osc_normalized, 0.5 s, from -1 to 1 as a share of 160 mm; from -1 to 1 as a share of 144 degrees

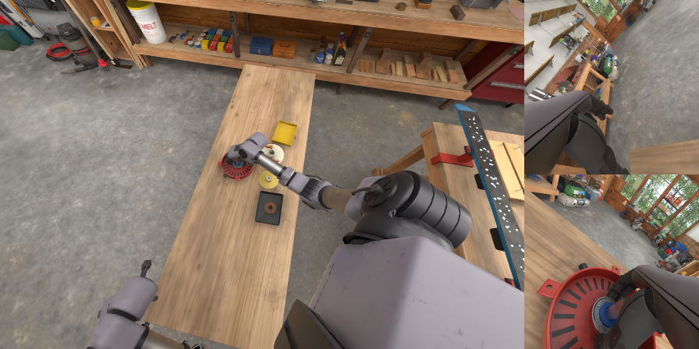R 541 -340 19, 0 0 -100, 92 39 0, 54, tips 15 12 124, 24 81 125, 5 80 125, -12 43 56, -28 40 51. L 451 295 159, -10 21 -97, -69 -72 -9, 96, tips 15 12 123, 26 -105 124, 5 -106 125, -16 -106 122, -40 -102 103. Base. Camera 193 -50 831, 23 -34 -91, -83 -55 0

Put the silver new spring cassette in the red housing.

[0.001, 0.001, 0.200, 0.000, 0.000, 0.000, -0.39, -0.002, -0.047, 0.000, 0.004, 0.041, 0.001, 0.000, 0.045, 0.002, -0.001, -0.010, 0.028, 0.002, -0.010, 0.022, 0.000, 0.000, 0.000, 0.000, 0.000, 0.000, -1.00, 0.000, 0.000, 0.000, 0.000, 0.000, 0.000, 0.000, 0.000, 0.000, 0.000, 0.000, 0.000, 0.000, 0.000, 0.000, 0.000, 0.000, 0.000]
